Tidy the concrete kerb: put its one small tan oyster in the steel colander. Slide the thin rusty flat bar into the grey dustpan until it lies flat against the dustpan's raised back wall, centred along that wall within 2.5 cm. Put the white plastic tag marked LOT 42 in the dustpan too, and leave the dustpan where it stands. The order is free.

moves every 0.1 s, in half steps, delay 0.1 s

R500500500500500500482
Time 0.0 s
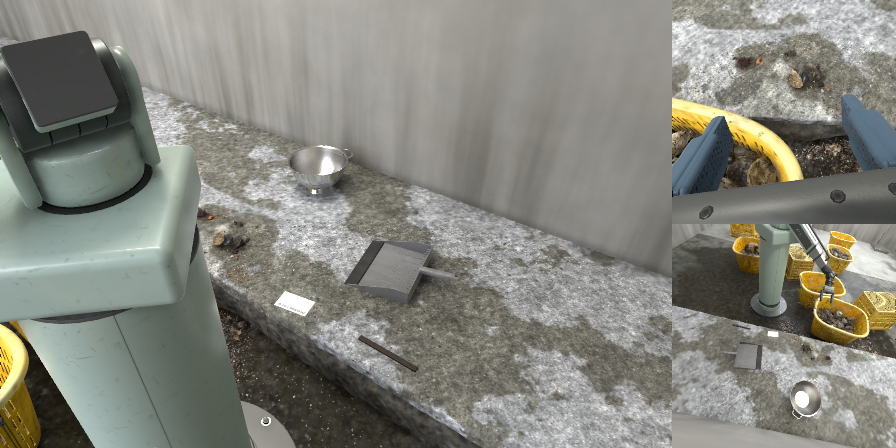C537 R351678544538566565589493456094e342626490

R508510510
R521524526498498501500
R532542541499494503500
R540556553499494503500
R545566558499494503500
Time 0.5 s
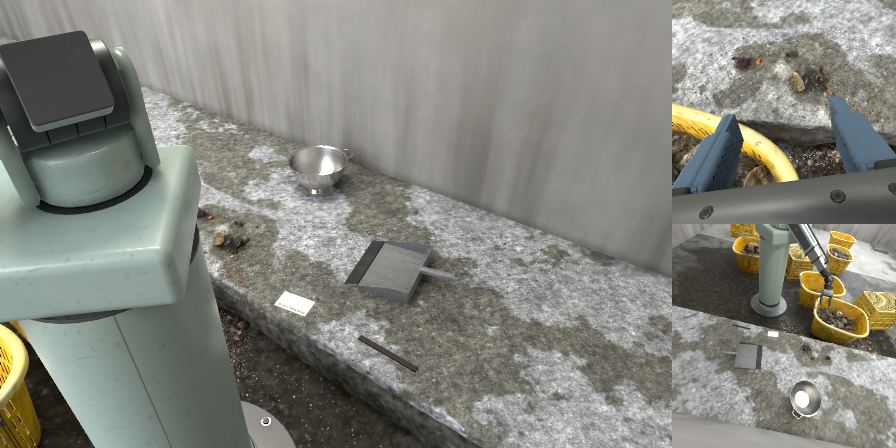C537 R356684550535567566591493458076e346631494

R544568556499494503500
R543570554499494503500
R541572555499492503500
R540574553499492503500
R542578552499494503500
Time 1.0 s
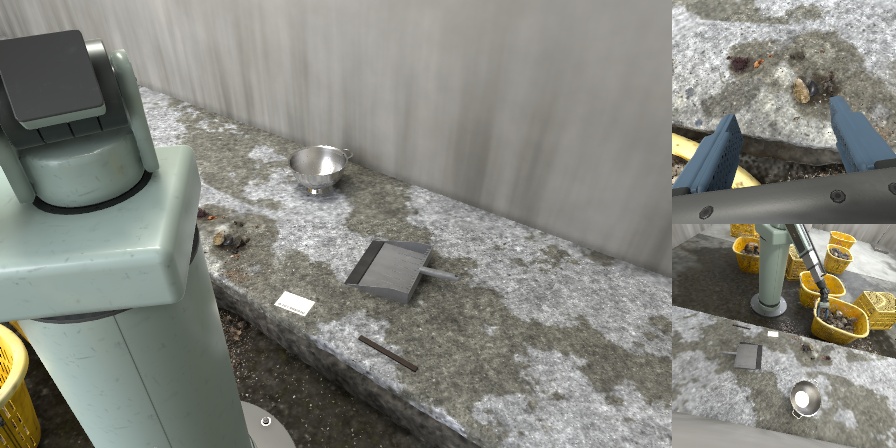C537 R367704566529568567593495464076e358647509

R540578553499494503500
R540578551497494503500
R538578547497494503500
R536580548499494503500
R536582548499494503500
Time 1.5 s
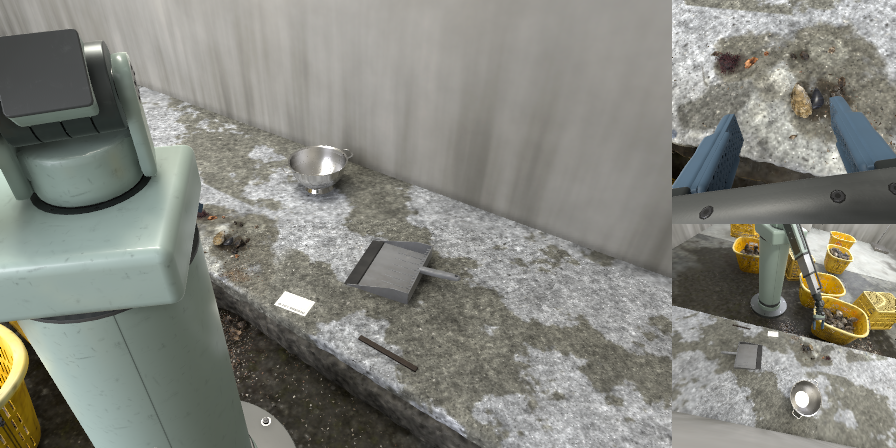C537 R378726580523570567595497470076e369666522

R536580546499494503500
R535580544499494503500
R531576539499494503500
R526562533499494503500
R518544523
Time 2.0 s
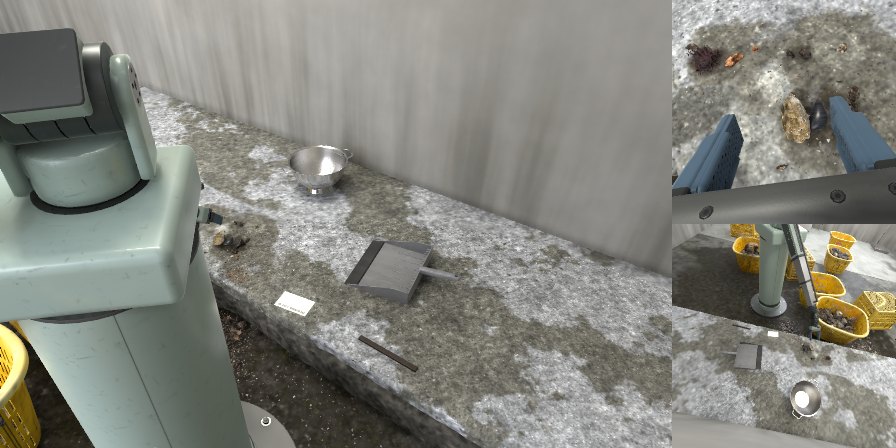C537 R387747592518571568597499475076e380687535

R509526512
R503510503
hold
hold
R501504502500498500476
R502524510500494500500
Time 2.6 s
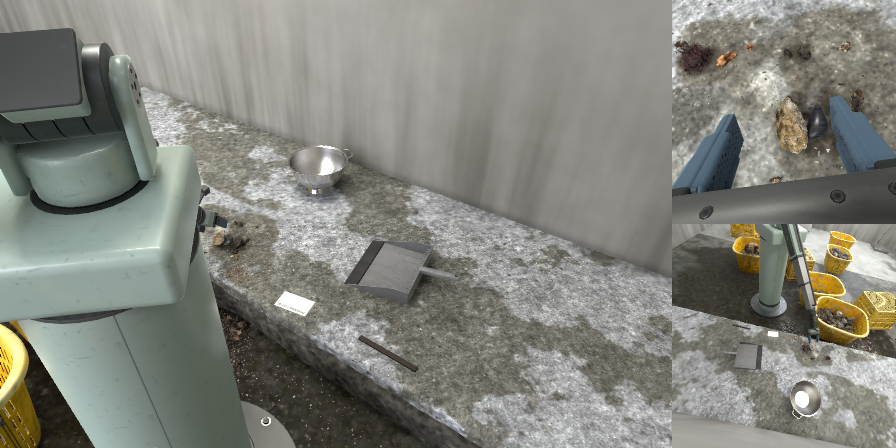C537 R389752595517572568597500476076e383693538

R504548520498490501500
R503560525498488501500
R502558521500490500500
R500548511
R500540504
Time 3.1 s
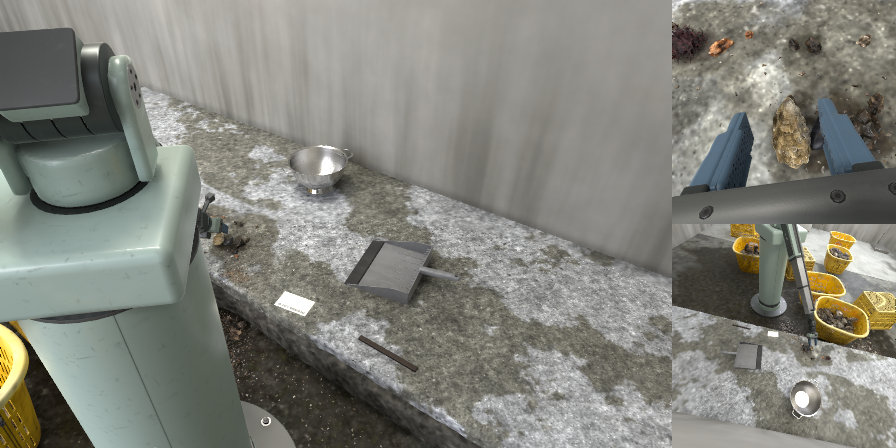C537 R389763599511572568599500484053e386704543

R488524503
R475512503
R478510504
R488514503
R496514500
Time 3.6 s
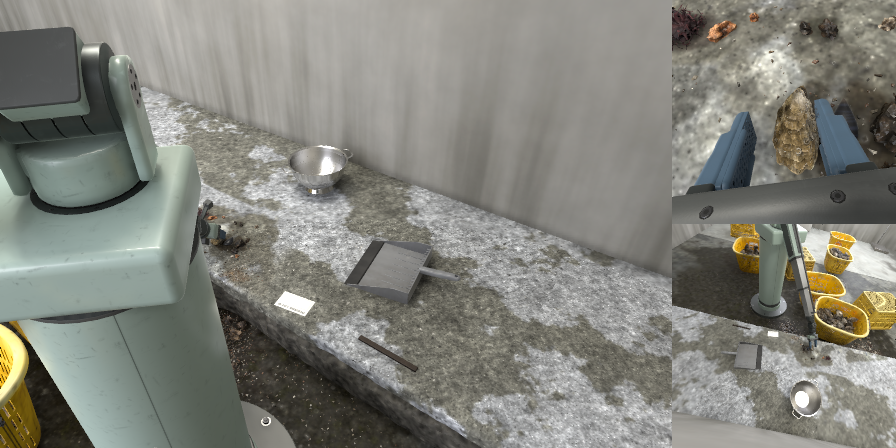C537 R386770600511572569599500485052e383710544

R500510500
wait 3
R500500500500500500460
R500500500500500500460
R500500500500500500460
hold
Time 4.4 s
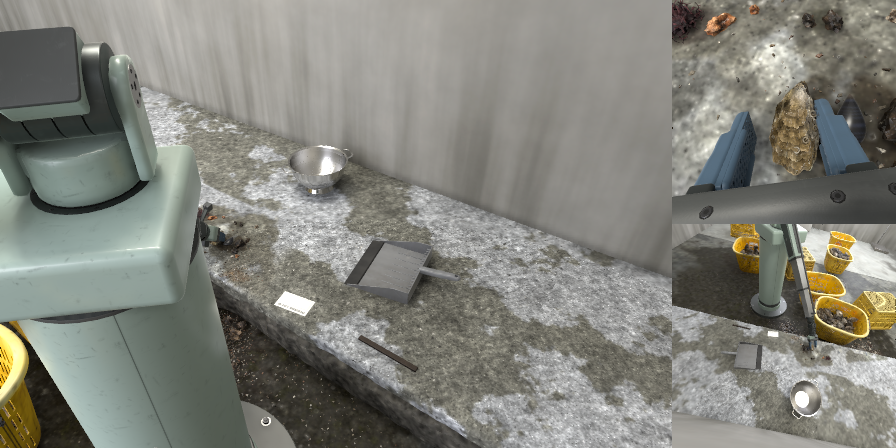C537 R385772600511572569599500485052e382712544

R500500500500500500460
R500500500500500500460
hold
hold
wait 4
R500474500
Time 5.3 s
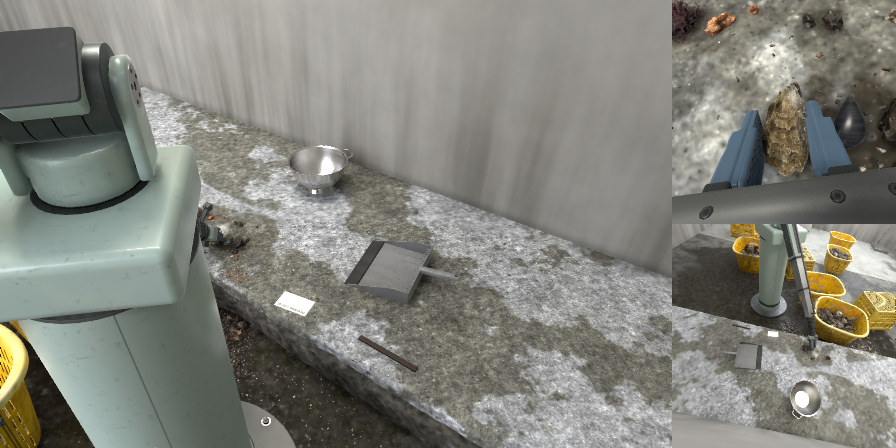C537 R385772600511572569599500485037e382712544

R503446501
R514426509496504501500
R528422521494508502500
R547432537494508502500
R563450550494508502500
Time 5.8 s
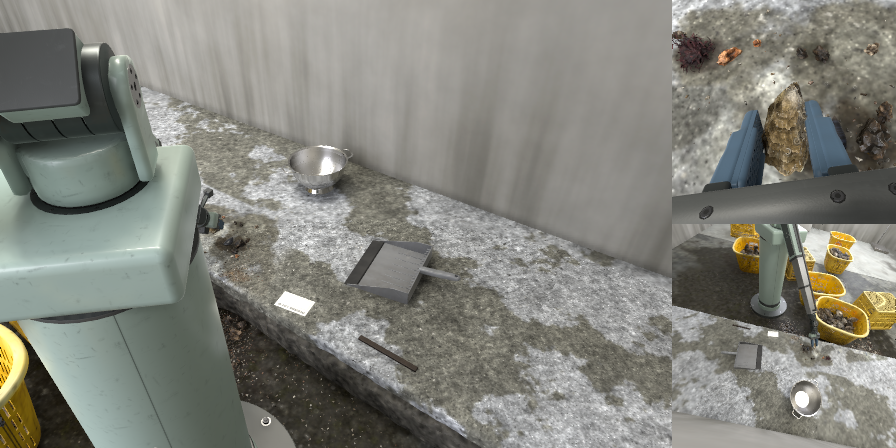C537 R389758603512574566598500482037e385698547

R574462561494508502500
R576466562496508501500
R578470561496508501500
R578472561496508500500
R578474561494506500500
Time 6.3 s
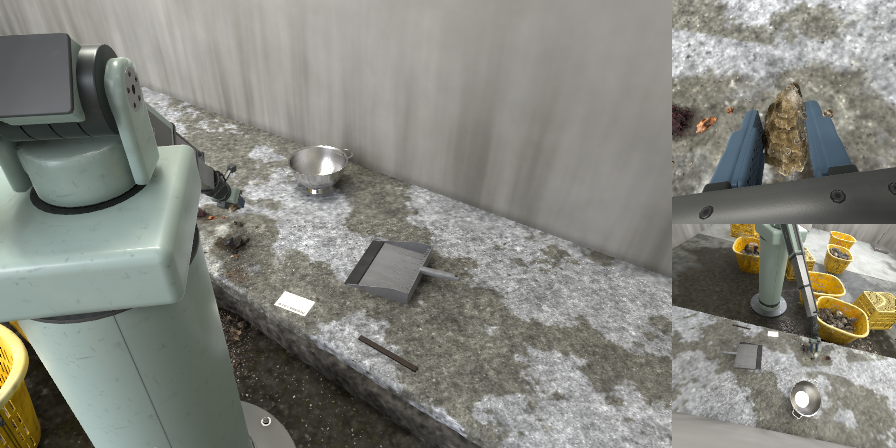C537 R408747619515577562597501474037e400687564

R579474563494506502500
R579478563496508501500
R578480561496508500500
R578480561496508500500
R579480563496508501500
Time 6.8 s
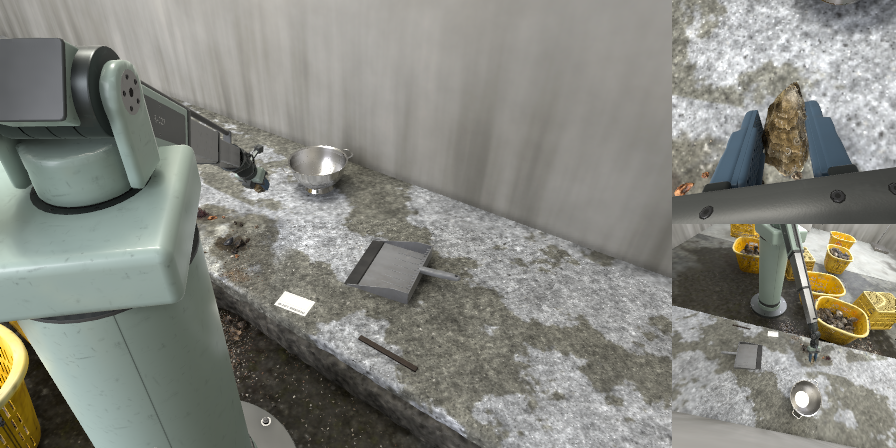C537 R429740636518580557595501468037e418680583

R581484562494508502500
R580484565494508502500
R582486564494508502500
R582488564496506500500
R582492564496506500500
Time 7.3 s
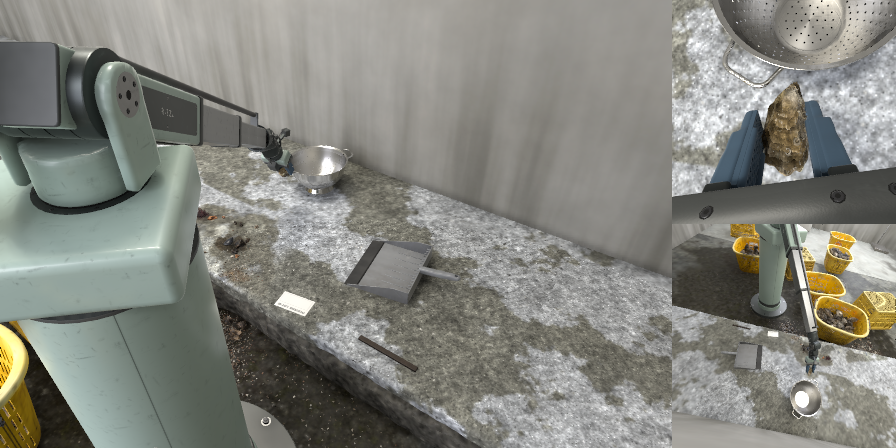C537 R451736654521583551592501461037e436675603

R579494563496508501500
R576496560494508502500
R569500554494508502500
R556500544
R536500531498504501500
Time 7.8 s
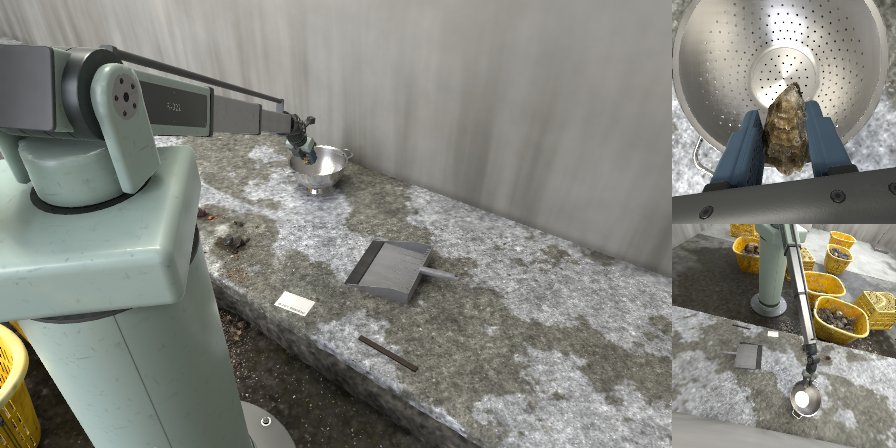C537 R472735671523586545589500455037e454673623

R519500514
R506500504
hold
hold
R499524496
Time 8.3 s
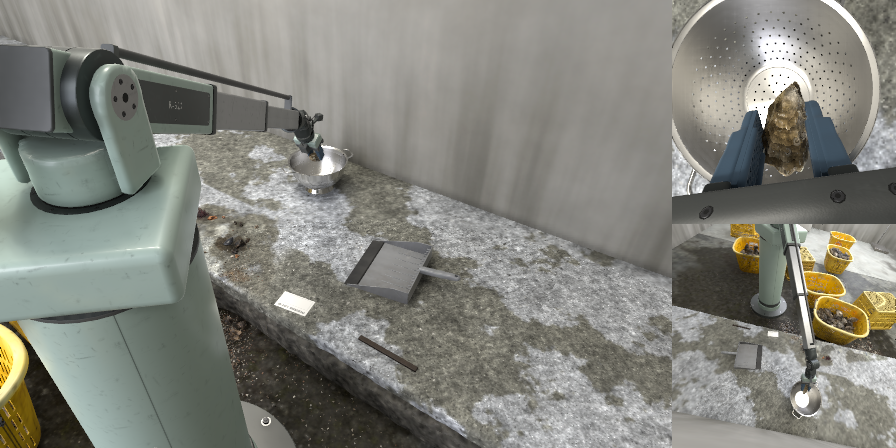C537 R477735675523587544588500453037e458673628

R496548495
R495560498
R495558498500498500500
R497554497
R497544499
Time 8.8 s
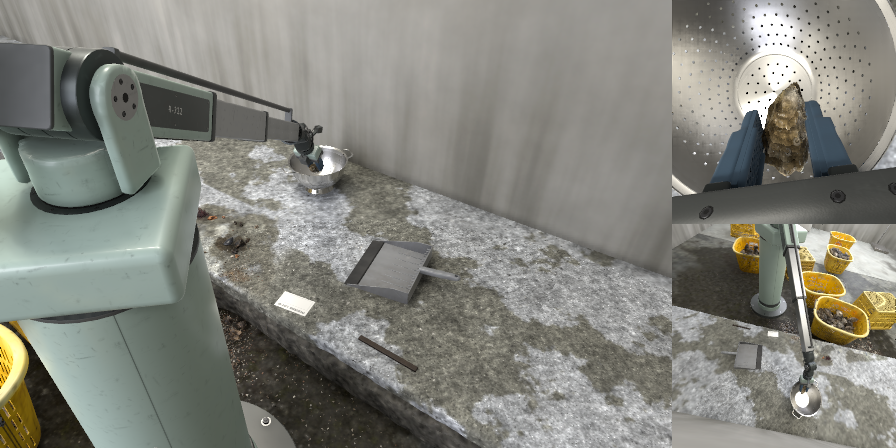C537 R475748674523587544589500454037e458684627

R500534500
R500530500
R500518500
hold
R500500500
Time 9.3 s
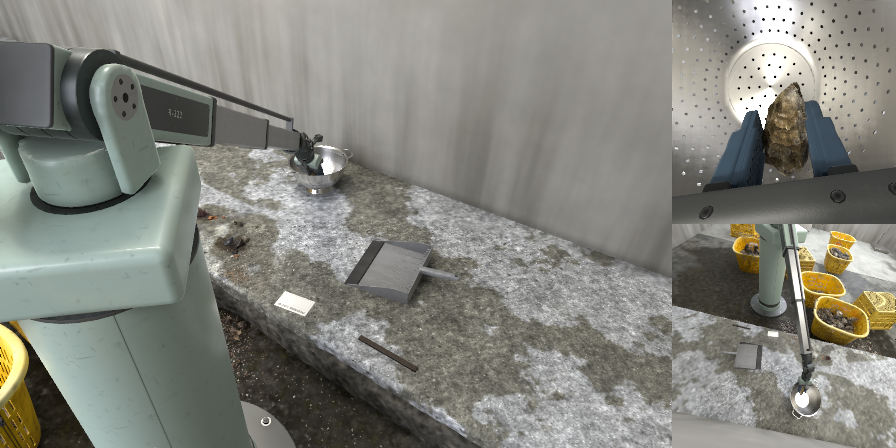C537 R475756674523587544589500454037e458693628

hold
R500500500500500500519
hold
hold
hold
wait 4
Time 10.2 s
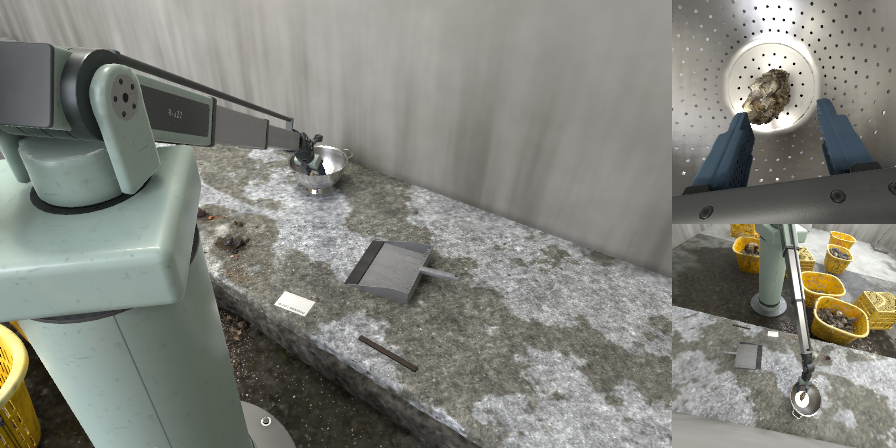C537 R475756674523587544589500454056e458693628

hold
hold
hold
hold
R499472496500500500464
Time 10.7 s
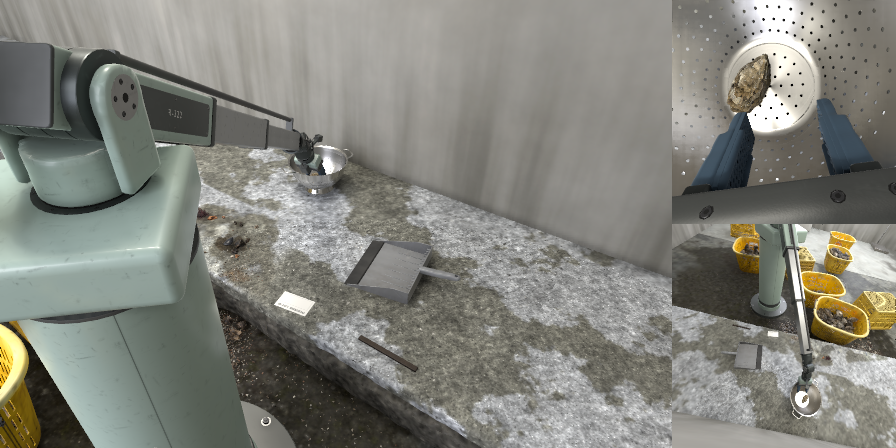C537 R475756674523587544589500454056e458693628

R498440494499504498500
R499418492500516496500
R499416487500528494500
R499428477501536491500
R497452460501538491500
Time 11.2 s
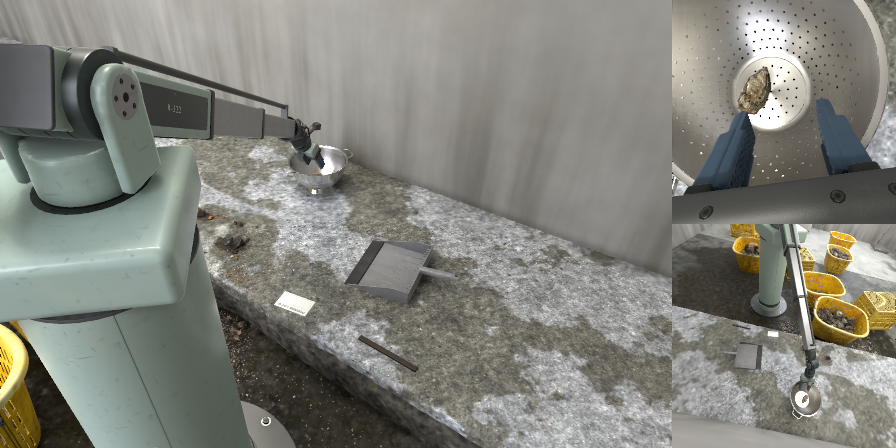C537 R475740672530586541583498444050e454679627

R493474438501536491500
R488492416501536491500
R486508400501536491500
R486516394501536491500
R485520392499538492500
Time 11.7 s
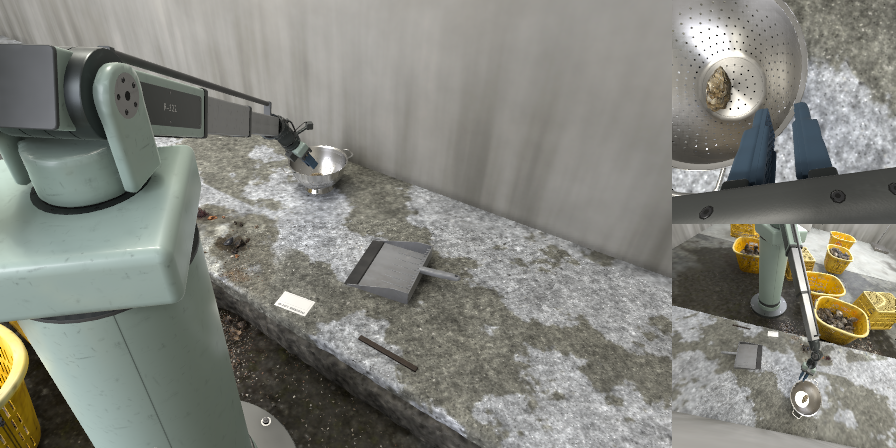C537 R473734654549582529559493420020e442674616

R485520398500538494500
R483520399501536491500
R484520396501536491500
R484520396499538492500
R483522399499538492500
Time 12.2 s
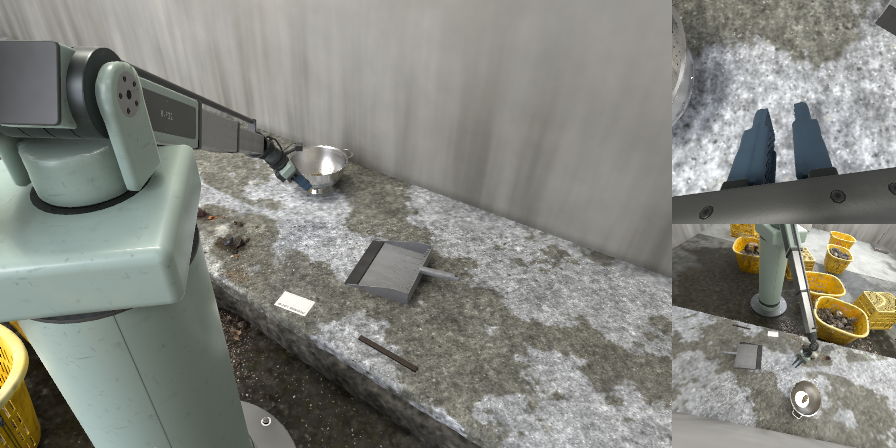C537 R469739624562578510527490404020e431681598

R482520395501538491500
R483520397499536492500
R483520397499538492500
R483520397501538493500
R481520393501538493500
